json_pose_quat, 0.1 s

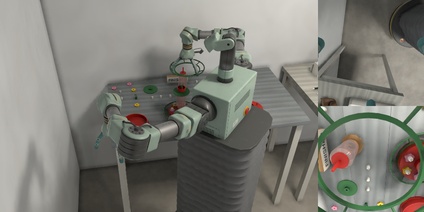R 486 -438 213, 0 -1 -100, -25 97 -1, 142, tips 0 -101 135, 84 49 138, -83 47 140. L 304 421 317, 0 0 -100, 0 -100 0, 142, tips 0 82 147, 71 -41 147, -71 -41 147. Base. Camera -492 1156 1352, 48 -63 -61, -81 -59 -2
{"right": {"position": [0.486, -0.438, 0.213], "rotation": [0.000, 0.126, -0.992, 0.005], "gripper": 0.142, "thumb": [0.000, -0.101, 0.135], "index": [0.084, 0.049, 0.138], "middle": [-0.083, 0.047, 0.140]}, "left": {"position": [0.304, 0.421, 0.317], "rotation": [0.000, 1.000, 0.000, -0.001], "gripper": 0.142, "thumb": [0.000, 0.082, 0.147], "index": [0.071, -0.041, 0.147], "middle": [-0.071, -0.041, 0.147]}, "base": [0.000, 0.000, 0.000]}

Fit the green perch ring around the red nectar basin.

{"right": {"position": [0.522, -0.373, 0.214], "rotation": [-0.001, 0.126, -0.992, 0.000], "thumb": [0.000, -0.102, 0.135], "index": [0.086, 0.051, 0.137], "middle": [-0.084, 0.048, 0.139]}, "left": {"position": [0.303, 0.421, 0.317], "rotation": [0.000, 1.000, 0.000, 0.000]}}
